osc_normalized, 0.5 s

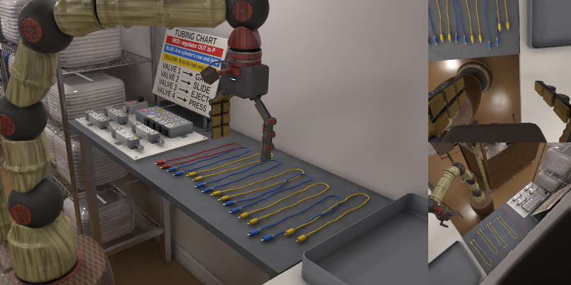R 366 -387 271, 0 0 -100, 0 -100 0, 132. Camera -170 -1027 635, 54 75 -39, 81 -59 0

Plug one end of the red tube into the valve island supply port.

[0.132, 0.546, -0.122, 0.006, -0.001, 0.038, -0.39]
